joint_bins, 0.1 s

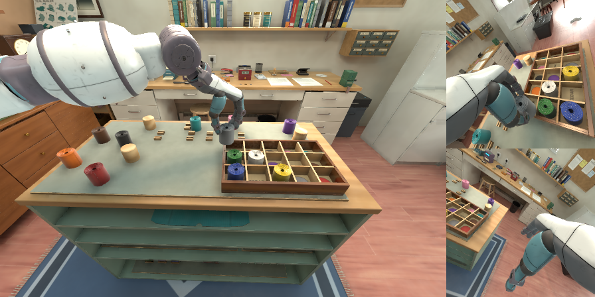R joints 36 81 48 116 88 -103 20, 511 -557 336, 0 0 -100, 100 0 0, 119, tips 21 -14 152, 30 130 154, 6 130 155. L joints 132 44 -85 109 85 -61 20, 736 26 161, 1 -2 -100, -66 75 -2, 46, tips 22 -23 153, 30 -89 155, 6 -90 155. Torso joints 288. Base. Head 4 38. Camera 262 6 431, 79 6 -61, 7 -100 0

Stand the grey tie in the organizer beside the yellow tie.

128 128 128 128 128 128 128 255 128 128 128 128 128 128 128 128 128 129 119 127 130 124 128 139 68 128 128 128 128 128 128 128 128 128 128 128 128 128 128 128
